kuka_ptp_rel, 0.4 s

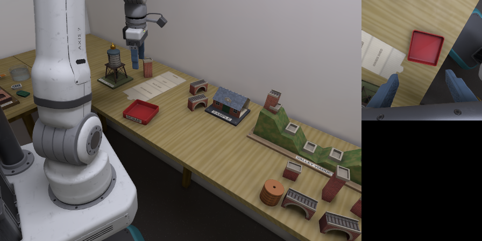R joints -45 11 114 -1 56 85, 370 306 1032, -1 -2 -100, -64 -77 2, 75. Torso joints 482. Base. Camera 24 -453 1430, 46 63 -63, 83 -55 6

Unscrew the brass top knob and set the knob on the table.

PTP_REL {A1 -7.46, A2 9.02, A3 -13.20, A4 -0.12, A5 3.79, A6 13.98}
